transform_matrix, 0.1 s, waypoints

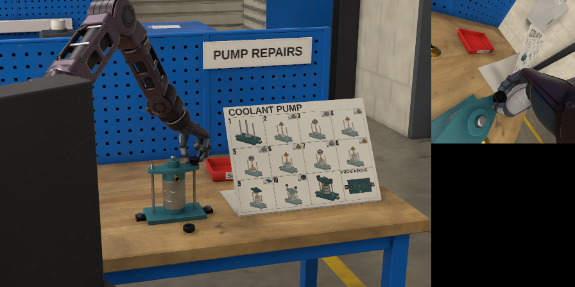R 189 -660 158, 0 0 -100, -20 -98 0, 23, tips 14 21 104, 19 56 105, 5 57 104, -8 34 50, -18 33 45. Base. Camera -1010 488 712, 67 -68 -30, -72 -70 0
matrix: 0.979 -0.202 -0.004 0.189 -0.202 -0.979 0.004 -0.660 -0.005 -0.004 -1.000 0.158; gripper: 0.023; thumb: 0.014 0.021 0.104; index: 0.019 0.056 0.105; middle: 0.005 0.057 0.104; ring: -0.008 0.034 0.050; little: -0.018 0.033 0.045
base: 0.000 0.000 0.000

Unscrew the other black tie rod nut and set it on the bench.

matrix: 0.940 0.342 0.001 0.189 0.342 -0.940 -0.002 -0.661 0.001 0.002 -1.000 0.159; gripper: 0.008; thumb: 0.012 0.040 0.098; index: 0.018 0.049 0.103; middle: 0.005 0.048 0.101; ring: -0.008 0.034 0.048
